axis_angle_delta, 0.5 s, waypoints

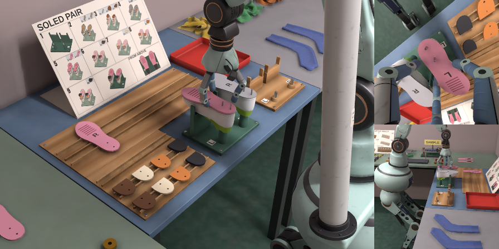R 332 5 139, 1 0 -100, 89 45 1, 72, tips 0 -44 147, 38 22 147, -38 22 147. Base. Camera -301 861 849, 52 -60 -61, -75 -66 1

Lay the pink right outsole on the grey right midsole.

position: 0.9 1.0 3.0; rotation: -0.30 0.83 -0.48 0.6; gripper: 7.8; thumb: 0.0 -0.3 0.0; index: 0.3 0.2 0.0; middle: -0.3 0.2 0.0
base: -0.1 0.0 0.0
